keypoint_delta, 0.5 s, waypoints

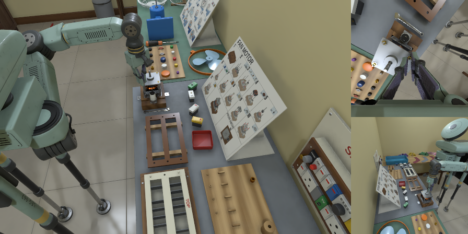R -169 638 779, 0 100 0, -76 0 -65, 7. Base. Camera 770, -3 75 66, 100 4 0

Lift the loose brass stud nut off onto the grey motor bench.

R498500494474500503526500495 B500500500
